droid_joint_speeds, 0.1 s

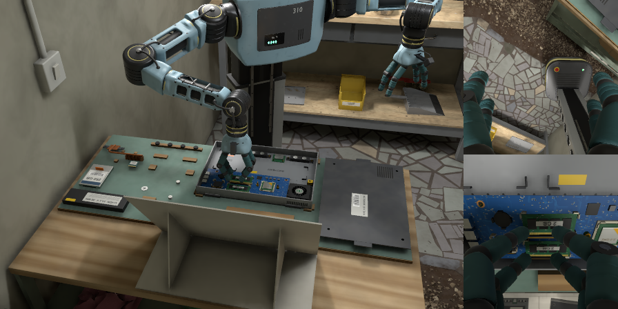R joints 68 72 -86 121 67 -78 -5, 431 -297 61, 12 -8 -99, 55 83 0, 24, tips 18 -20 131, 19 20 131, -19 19 131, -19 -20 131. L joints 97 71 -86 121 -84 97 -39, 415 269 219, 0 0 -100, 0 -100 0, 112, tips 19 66 131, 19 -66 131, -19 -66 131, -19 66 131. Torso joints 737. Base. Camera 1407 -665 925, -75 27 -60, 36 93 -3

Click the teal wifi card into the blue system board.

[-0.09, 0.82, 0.00, 0.48, -0.12, 0.19, -0.25, 0.88, 0.000, -0.028, 0.000, 0.000, 0.018, 0.000, 0.000, 0.000, 0.000, 0.000, -0.018, 0.000, 0.00, 0.00, 0.00, -0.01, 0.00, 0.00, -0.01, 0.00, 0.000, 0.000, 0.000, 0.000, 0.000, 0.000, 0.000, 0.000, 0.000, 0.000, 0.000, 0.000, 0.000, 0.000, 0.000, 0.00]
